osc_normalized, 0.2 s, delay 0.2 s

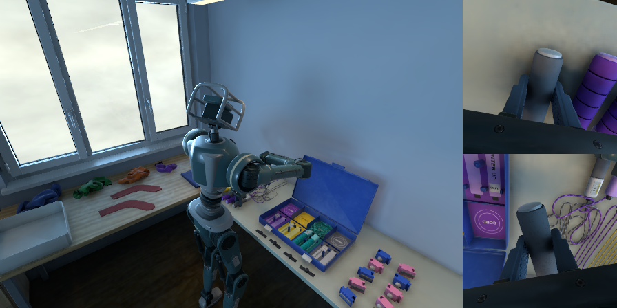R 423 15 215, 17 7 -98, -38 92 0, 30. L 302 156 12, -1 0 -100, -2 100 0, 30. Base. Camera -545 -894 1064, 54 72 -44, 80 -61 -1

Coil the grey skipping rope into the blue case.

[0.000, 0.000, 0.000, 0.000, 0.000, 0.000, 0.99, -0.057, -0.004, 0.110, -0.001, 0.168, -0.004, 0.99, 0.000, 0.000, 0.000]
